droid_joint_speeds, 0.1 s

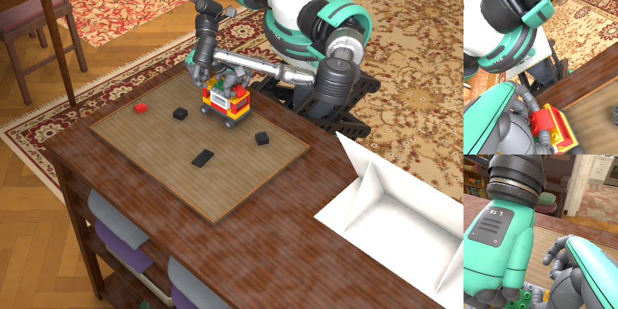R joints 120 36 -90 123 65 -55 96, 467 98 948, -6 52 -85, 97 24 8, 23, tips 16 20 107, 16 74 108, 6 43 74, -10 40 66, -21 39 60. L joints 123 46 -94 99 139 -108 -105, 417 151 932, -2 -2 -100, 97 24 -3, 16, tips 18 -25 106, 17 -67 108, 6 -45 63, -10 -43 56, -22 -42 50. Torso joints 124. Base. Camera 1163 1217 1969, -40 -59 -70, -82 57 -1

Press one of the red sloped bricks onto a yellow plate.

[0.00, 0.00, 0.00, 0.00, 0.00, 0.00, 0.00, 0.75, 0.000, 0.000, 0.000, 0.000, 0.000, 0.000, 0.000, 0.000, 0.000, 0.000, 0.000, 0.000, 0.000, 0.000, 0.000, 0.00, 0.00, 0.00, 0.00, 0.00, 0.00, 0.00, 0.99, 0.000, 0.000, 0.000, 0.000, 0.000, 0.000, 0.000, 0.000, 0.000, 0.000, 0.000, 0.000, 0.000, 0.000, 0.000, 0.000, 0.000, 0.000, 0.00]
